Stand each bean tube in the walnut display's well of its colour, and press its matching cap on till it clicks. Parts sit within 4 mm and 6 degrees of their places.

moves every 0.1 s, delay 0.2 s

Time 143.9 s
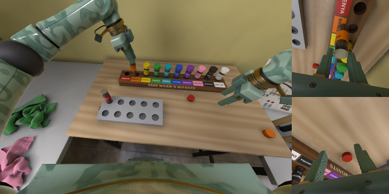C556 R588591309481597514442500419054e638536241 L487575360534594496509501600029e420539310 E500556

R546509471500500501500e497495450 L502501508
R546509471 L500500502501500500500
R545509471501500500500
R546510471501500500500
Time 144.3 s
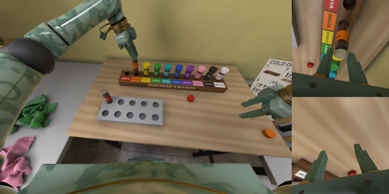C556 R608596297480597514442500418054e637534219 L488576365534594497509500600029e425539311 E500556

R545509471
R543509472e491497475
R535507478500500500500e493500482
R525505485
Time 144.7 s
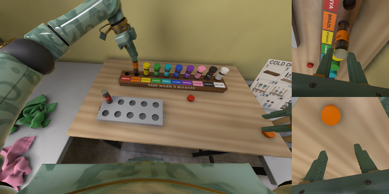C556 R627600285479597515442500418054e633531206 L488576364534594497509500600029e424539311 E500556

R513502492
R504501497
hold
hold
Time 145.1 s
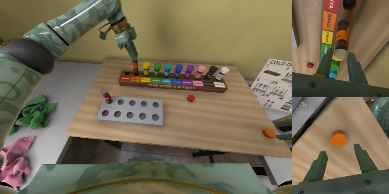C556 R634601281479597515442500418054e632531203 L488576364534594497509500600029e424538311 E500556

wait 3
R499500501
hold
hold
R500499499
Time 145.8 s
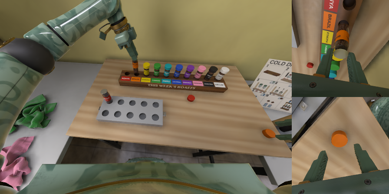C556 R633601281479597515442500418054e632531203 L488576364534594497509500600029e424538311 E500556

hold
R500503499 L500503500
R501511498 L501510500
R501516497 L502514500
R501517498 L501515499
R500514499 L500514499
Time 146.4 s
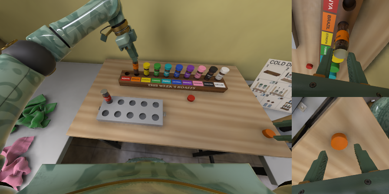C556 R634605280479597515442500418054e632531203 L488579364534594497509500600029e425541311 E500556

R499510500 L499513500
R500506500500500500470 L500511500
L500509500
R500500499 L500506499500500500520
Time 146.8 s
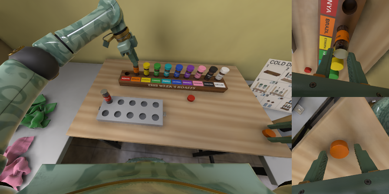C556 R634610280479597515442500418037e633532205 L488585364534594497509500600029e424544310 E500556

hold
L500500500
hold
hold
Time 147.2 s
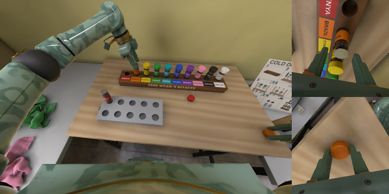C556 R634610280479597515442500418036e633532205 L488587364534594497509500600049e424545310 E500556

hold
R494493504 L499495498
R486486510 L498489497
R474483520501500501500e504504510 L495485493500499500500
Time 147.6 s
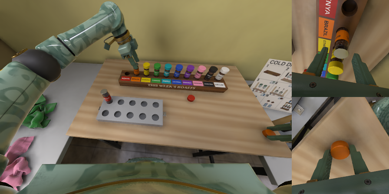C556 R633609281479597515442500418036e633532205 L488586364534594497509500600049e424545310 E500556

R464485527501500502500e507505518 L492485488500498500500
R458486531501500502500e508507524 L488489483500498500500
R456486532501500502500 L485494478500498500500
R456486532502500502500 L482498474500498500500
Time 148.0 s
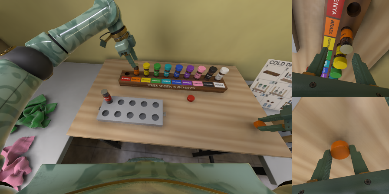C556 R619603291477596516442500418036e635534212 L485581360534594498507500600049e418542309 E500556

R456485532 L480498472500497500500
R457486531502500502500 L479500470499497500500
R456486531 L479501470499497500500
R456486532502500502500 L480501470499497500500
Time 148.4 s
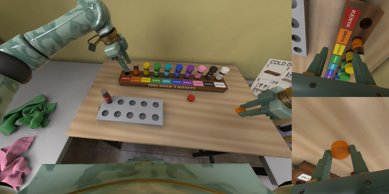C556 R601597305475595518442500419036e638535227 L477579349534594500503499600049e404543303 E500556

R456486531 L480501470499497500500
R456486530501500502500 L479501470499497500500
R455486530501500502500e491499549 L479500470499497500500
R455486530502500502500e488496547 L480500470499497500500
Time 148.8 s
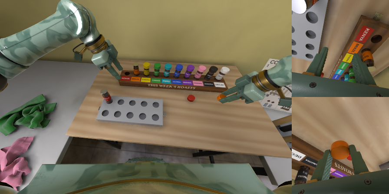C556 R582591318473594519442500419036e637537248 L469580336534594502498499600049e391543295 E500556

R455485530502500502500 L480500471499497500500
R456486529502500502500 L481502473499497500500
R455486529502500502500 L484502476500498500500
R454486528502500502500 L488502482500499500500
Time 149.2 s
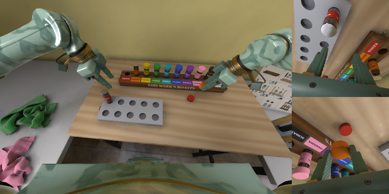C556 R563586331471593521442500419036e630536269 L460581325534594503493500600049e381543286 E500556

R454486527501500502500e470494542 L492501488499499500500
R454487528501500502500e468493539 L496501493
R454488527502500502500
R453491526502500502500 L499500499500500500500
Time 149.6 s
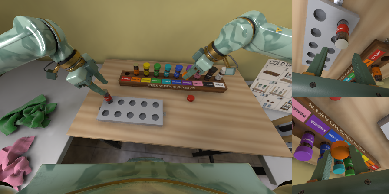C556 R543580344469592522442500418036e618534287 L457581319534594503491500600049e377543280 E500556

R452493525502500502500
R451496524502500502500 L500499500
R450498523502500502500
R449499522502500502500
